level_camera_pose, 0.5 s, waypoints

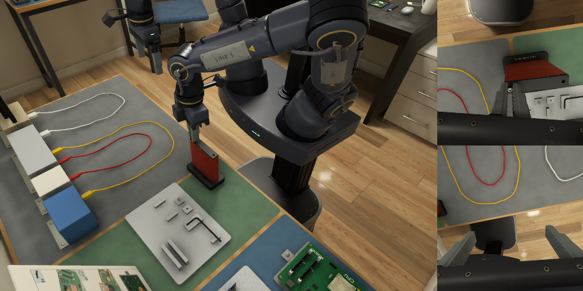R -211 462 793, 0 100 0, -57 0 82, 110. L -72 563 576, 0 100 0, 48 0 -88, 7. Base. Camera 699, -1 72 69, 100 1 0
R447615448500600500443500582110 L482641394500600500548500412007 B500500500

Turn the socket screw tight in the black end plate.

L482641394500600500536500407022
